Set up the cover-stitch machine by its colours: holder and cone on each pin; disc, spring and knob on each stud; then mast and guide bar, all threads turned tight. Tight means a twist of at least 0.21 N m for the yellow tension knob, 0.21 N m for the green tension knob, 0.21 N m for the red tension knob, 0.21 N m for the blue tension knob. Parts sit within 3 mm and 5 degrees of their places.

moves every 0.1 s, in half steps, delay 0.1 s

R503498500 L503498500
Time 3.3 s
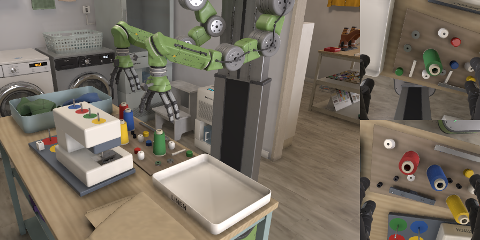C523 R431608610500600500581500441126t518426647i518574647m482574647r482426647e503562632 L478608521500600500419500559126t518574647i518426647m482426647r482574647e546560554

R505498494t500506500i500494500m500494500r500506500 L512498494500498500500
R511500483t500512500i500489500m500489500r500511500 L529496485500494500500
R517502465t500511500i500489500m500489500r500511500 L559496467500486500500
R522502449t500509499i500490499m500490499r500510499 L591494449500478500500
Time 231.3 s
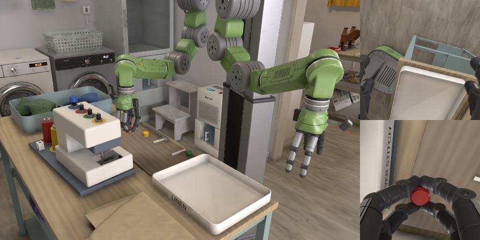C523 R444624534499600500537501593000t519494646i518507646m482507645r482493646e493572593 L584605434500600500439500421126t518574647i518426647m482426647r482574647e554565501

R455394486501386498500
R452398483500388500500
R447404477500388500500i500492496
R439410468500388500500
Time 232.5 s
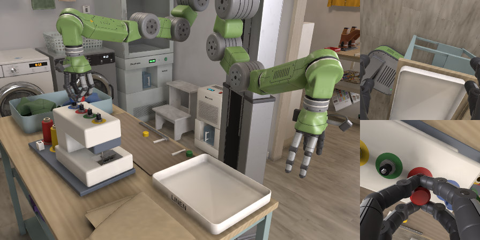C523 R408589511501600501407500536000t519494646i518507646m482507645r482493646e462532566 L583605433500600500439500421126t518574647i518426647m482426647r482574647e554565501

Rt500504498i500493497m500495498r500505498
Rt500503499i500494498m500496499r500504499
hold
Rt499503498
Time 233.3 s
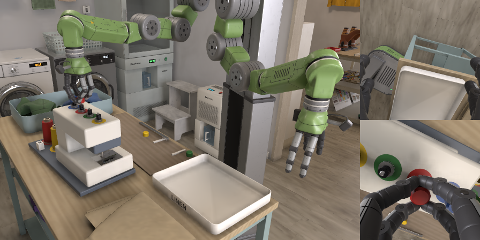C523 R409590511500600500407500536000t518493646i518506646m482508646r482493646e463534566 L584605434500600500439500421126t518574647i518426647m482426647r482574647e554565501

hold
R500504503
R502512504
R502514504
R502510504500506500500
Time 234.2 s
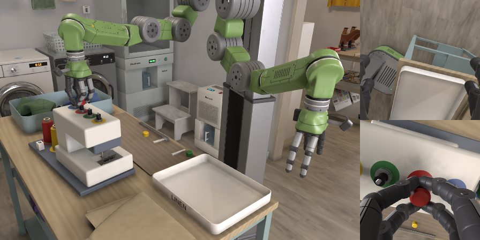C523 R409593511500600500418500558000t518493646i518506646m482507646r482494645e463536566 L584605434500600500439500421126t518574647i518426647m482426647r482574647e554565501

R502500504500616500500r500505498
R500500503500618500500
R502500501500618500500m500494498
R502500504499618502500
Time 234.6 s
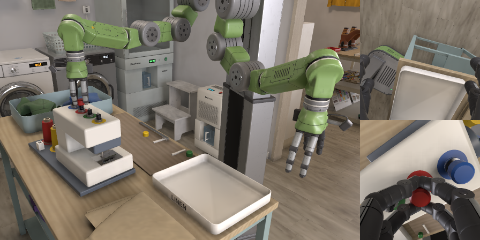C523 R409593511500600500500500600000t519496646i518504645m482506645r482496645e462541566 L584605434500600500439500421126t518574647i518426647m482426647r482574647e554565501

R500500503500618500500
R502500501500616500500
R502500501500616500500
R500500503500618500500
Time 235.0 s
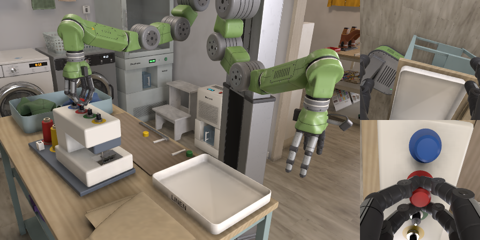C523 R409593511500600500577500563000t519496646i518504645m482506645r482496644e462545566 L584605434500600500439500421126t518574647i518426647m482426647r482574647e554565501

R500500503500618500500
R500500503500616500500
R500500503500618500500
R500500503500616500500
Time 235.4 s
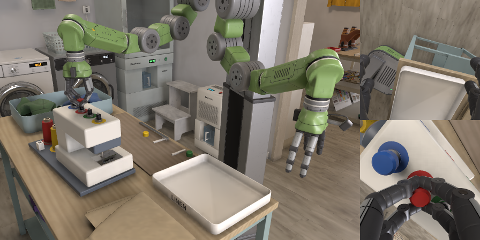C523 R408593511500600500598500480000t519496646i518504645m482506645r482496644e461547565 L584605434500600500439500421126t518574647i518426647m482426647r482574647e554565501

R500500503500616500500
R500500503500616500500
R500500503500618500500
R500500503500618500500
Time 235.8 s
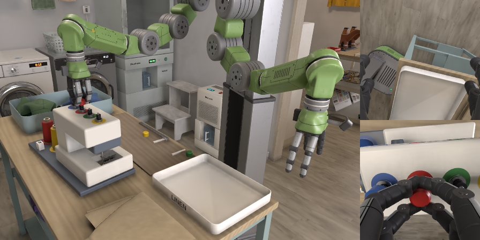C523 R409593511500600500547500412000t519496646i518504645m482506645r482496644e461549565 L584605434500600500439500421126t518574647i518426647m482426647r482574647e554565501

R500500503500618500500
R500500503500618500500
R500500503499616502500
R500500503499616502500
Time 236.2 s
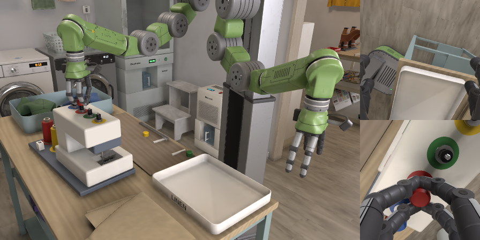C523 R409594511500600500461501408000t519495646i518504645m482505645r482496645e461550565 L584605434500600500439500421126t518574647i518426647m482426647r482574647e554565501

R500500503500618500500
R500500503498616499500
R502500504500600500500
R502500504500578500500
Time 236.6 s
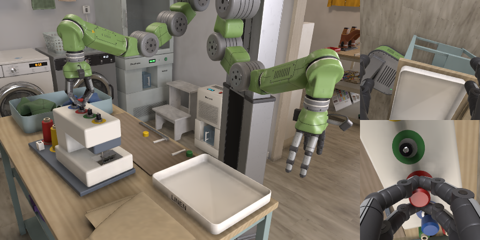C523 R408594511500600500405500470000t519495646i518503645m482505645r482496645e461550565 L584605434500600500439500421126t518574647i518426647m482426647r482574647e554565501

R502500504499544502500
R502500504499516502500
hold
hold
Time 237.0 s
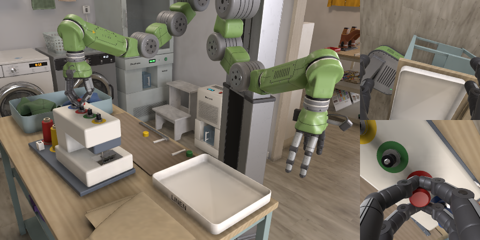C523 R409594511500600500400500498000t519495646i518503645m482505645r482496645e461551565 L584605434500600500439500421126t518574647i518426647m482426647r482574647e554565501

R500496503i500495498
R500494503t499501499i500499499m500499499r500501500
Rt499494500i500506500m500505500r500494501
R502492504500494500500t500491500i500511501m500509501r500490501
R502494504500460500500t500491501i500511502m500509502r500490502
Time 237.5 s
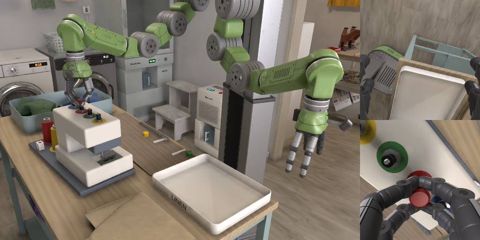C523 R408593511500600500400500498000t519494646i518505645m482506645r482494645e461551565 L584605434500600500439500421126t518574647i518426647m482426647r482574647e554565501

R502498504500424500500t500493501i500509502r500492502
R503500502500400500500t500498501i500504501r500497501
R503500502500388500500i500501500m500501500
R500500503500382500500t500501500i500499500
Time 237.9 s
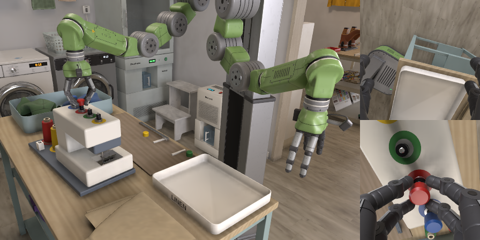C523 R408593511500600500419500442016t519484647i518516647m482515647r482484647e461550565 L584605434500600500439500421126t518574647i518426647m482426647r482574647e554565501

R500498503500382500500
R502498504500382500500r500501500
R503498502500382500500
R503498502500382500500
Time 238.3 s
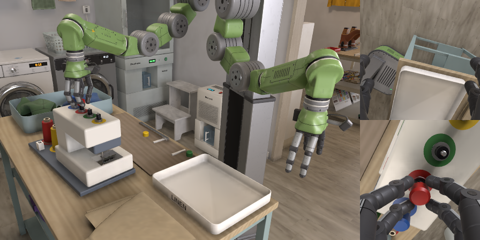C523 R408593511500600500484500401014t519485647i518515647m482515647r482485647e461549565 L584605434500600500439500421126t518574647i518426647m482426647r482574647e554565501

R502498504500384500500
R500498503500382500500
R500498503500382500500
R503500502500382500500
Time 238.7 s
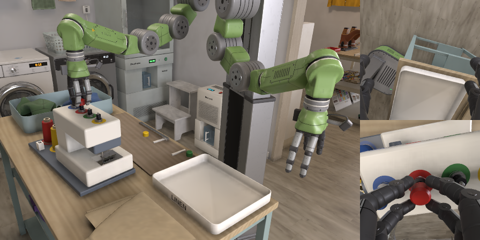C523 R408593511500600500574500433014t519485647i518515647m482515647r482485647e461547565 L584605434500600500439500421126t518574647i518426647m482426647r482574647e554565501

R503498502500384500500
R502496501500382500500
R502498504500382500500
R502500504499382502500
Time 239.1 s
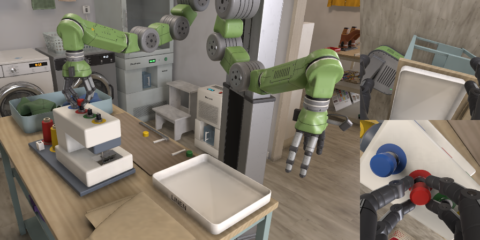C523 R408593511500600500599500515014t519485647i518515647m482515647r482485647e462545565 L584605434500600500439500421126t518574647i518426647m482426647r482574647e554565501

R502498504499382502500
R502498504500382500500
R500498503500384500500
R502498501500384500500
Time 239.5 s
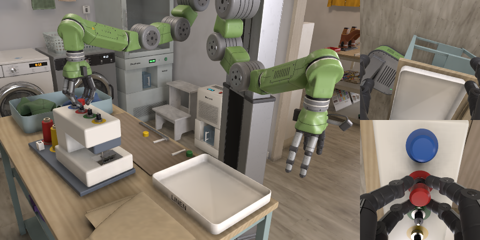C523 R408593511500600500550500587014t519485647i518515647m482515647r482485647e462542566 L584605434500600500439500421126t518574647i518426647m482426647r482574647e554565501

R502498504500382500500
R502498504500382500500
R502498504499382502500
R502498504498384499500
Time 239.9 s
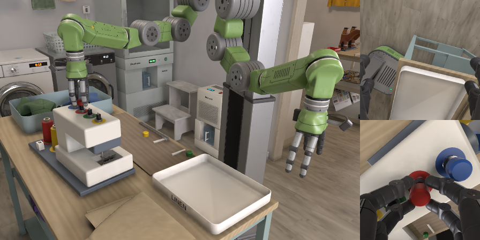C523 R408593511500600500464499593014t519485647i518515647m482515647r482485647e463538566 L584605434500600500439500421126t518574647i518426647m482426647r482574647e554565501

R503498502500384500500
R500496503499394502500
R500498503500408500500
R500498503500446500500
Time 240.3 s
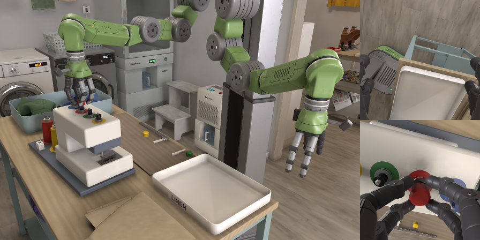C523 R408593511500600500407500537014t519485647i518515647m482515647r482485647e463535567 L584605434500600500439500421126t518574647i518426647m482426647r482574647e554565501

R502498501500482500500
hold
R502498504
Rt500504500i500496500m500497500r500504500
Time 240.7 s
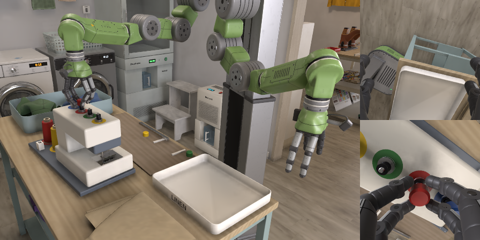C523 R408593511500600500402500521014t519485647i518515647m482515647r482485647e463534566 L584605434500600500439500421126t518574647i518426647m482426647r482574647e554565501

Rt500506500i500494500m500495500r500506500
Rt500506500i500494500m500495500r500506500
Rt500506500i500494500m500495500r500506500
Rt500501500m500495500r500501500
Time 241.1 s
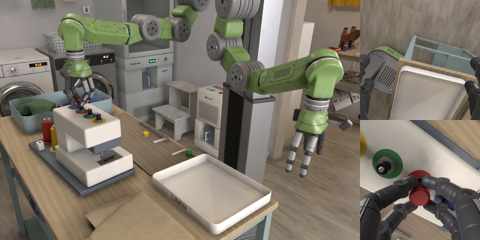C523 R408593512500600500402500522004t519490647i518510647m482511647r482490647e463534567 L584605434500600500439500421126t518574647i518426647m482426647r482574647e554565501

Rt500500499i500499499m500495500r500500499
Rt500504498i500494497m500497498r500506497
Rt500510496i500489495m500492496r500513495
Rt500513495i500483493m500487493r500519492
Rt499513494i500482491m500485492r500518491
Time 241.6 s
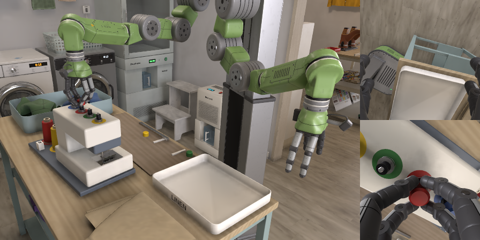C523 R408593511500600500402500522000t519493647i518507647m482507646r482493646e463534567 L584605434500600500439500421126t518574647i518426647m482426647r482574647e554565501

R500498503500506500500i500484492r500516492
R500498503500538500500
R502498504499576502500
R502498504499600502500t500508496i500489495m500490495r500510495
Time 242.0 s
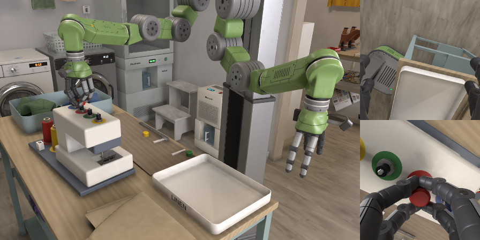C523 R409593511500600500409500541000t519494646i518505646m482507646r482495646e463536567 L584605434500600500439500421126t518574647i518426647m482426647r482574647e554565501

R500498503500612500500m500489495r500511495
R500498503500618500500t500510496i500487494m500487494r500513494
R500498503500618500500t499511495i500485493m500486493r500514493
R500498503500618500500i500485492m500485492r500515492
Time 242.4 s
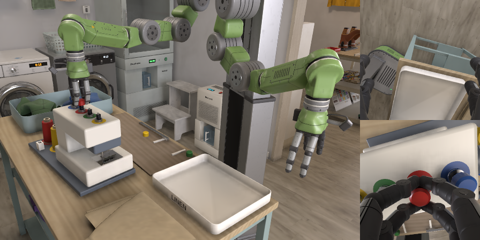C523 R409593511500600500459500591000t519494646i518505646m482507646r482495646e462539566 L584605434500600500439500421126t518574647i518426647m482426647r482574647e554565501

R500500503500618500500i500484492m500485493
R500500503499616502500
R502498504500616500500
R500498503500618500500
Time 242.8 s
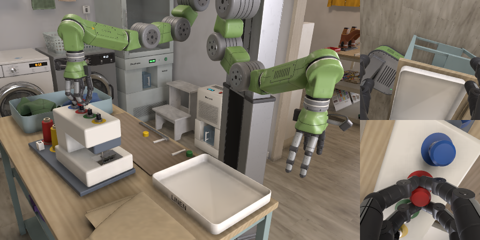C523 R409593511500600500555500584000t519494646i518505646m482507646r482496646e462543566 L584605434500600500439500421126t518574647i518426647m482426647r482574647e554565501

R500500503500618500500t500511494
R502498504500618500500
R500498503500618500500
R500498503500618500500
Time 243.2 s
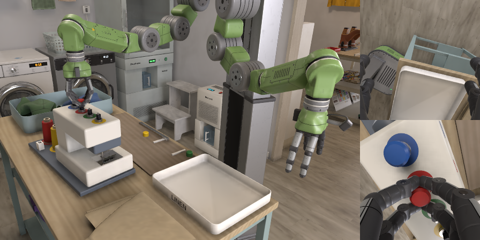C523 R408593511500600500600500510000t519494646i518505646m482507646r482496645e461546565 L584605434500600500439500421126t518574647i518426647m482426647r482574647e554565501

R502498504500618500500
R500498503500618500500
R500500503500618500500
R502498504499618502500
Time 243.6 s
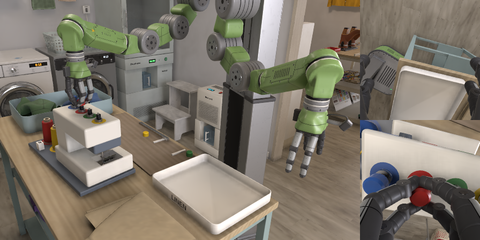C523 R408593511500600500578500437000t519494646i518505646m482507646r482496645e461548565 L584605434500600500439500421126t518574647i518426647m482426647r482574647e554565501

R500498503500618500500
R500500503500618500500
R500498503500618500500
R500498503500618500500
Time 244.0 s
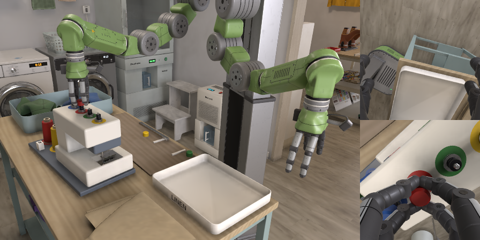C523 R408594511500600500500500400000t519494646i518505646m482507646r482496645e461549565 L584605434500600500439500421126t518574647i518426647m482426647r482574647e554565501

R500500503499618502500
R500498503499618502500
R502498504500616500500
R502500504500606500500
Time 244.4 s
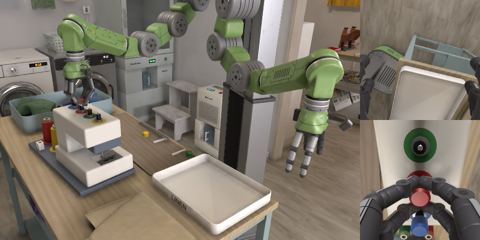C523 R409594511500600500416500446000t519494646i518505646m482507646r482496645e461550565 L584605434500600500439500421126t518574647i518426647m482426647r482574647e554565501

R500500503500592500500
R502498504500554500500
R502498504499520502500
hold
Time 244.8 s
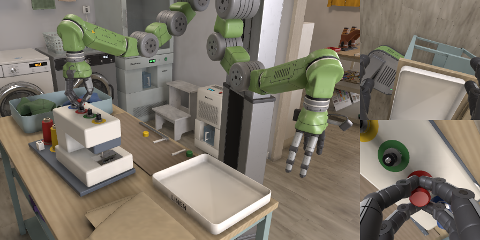C523 R409594511500600500400500498000t519494646i518505646m482507646r482496645e461551565 L584605434500600500439500421126t518574647i518426647m482426647r482574647e554565501

hold
Rt499511495i500485492r500514493
R500496503t499507496i500491495m500490495r500509495
Rt499498499i500502499m500500499r500498499
R500494503500494500500t500492501i500509501m500507501r500491501
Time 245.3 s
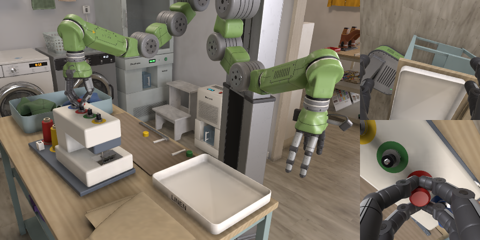C523 R408594511500600500400500498000t519493646i518505646m482507646r482495646e461551565 L584605434500600500439500421126t518574647i518426647m482426647r482574647e554565501

R502496504500460500500t500492501i500510501m500508501r500490501
R502498504500424500500t500493501i500509501r500491501
R503500502500400500500t500498500
R503500502500388500500i500501500r500499500
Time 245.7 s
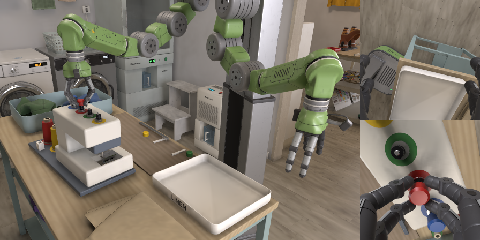C523 R408593512500600500408500460014t519484647i518515646m482514647r482485646e461551565 L584605434500600500439500421126t518574647i518426647m482426647r482574647e554565501

R502498504500384500500
R502498504500382500500
R500500503500382500500
R500500503500382500500
